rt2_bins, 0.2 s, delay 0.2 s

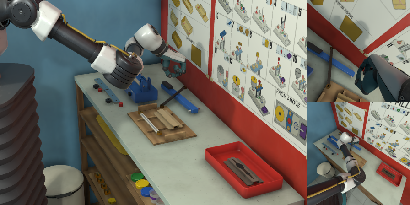R 395 -613 146, 0 -10 -100, 46 -88 8, 0, tips 18 40 106, 19 51 108, 7 44 70, -10 40 62, -21 40 57. Base. Camera -1377 -685 859, 90 8 -42, 9 -100 0

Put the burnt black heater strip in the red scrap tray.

0 126 128 129 128 127 128 255 128 128 128 128 128 128 128 128 128 128 128 128 128 128 128 142 127 127
